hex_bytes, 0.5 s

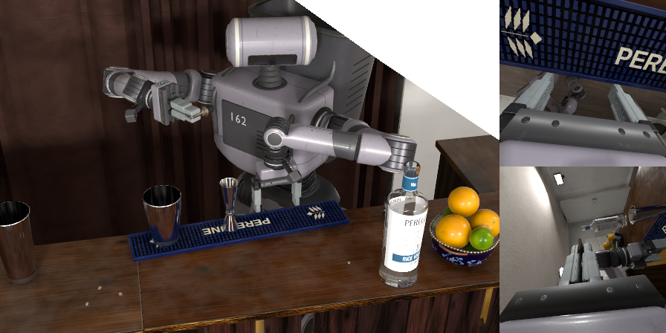R -143 791 1508, 73 -1 -69, 1 100 0, 8. L 59 1044 1498, 1 100 1, -96 1 -27, 93. Camera 1061, 0 53 85, 100 1 0

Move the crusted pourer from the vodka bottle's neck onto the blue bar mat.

800800800800800800FFF8997D47FC7EC7FE86C029
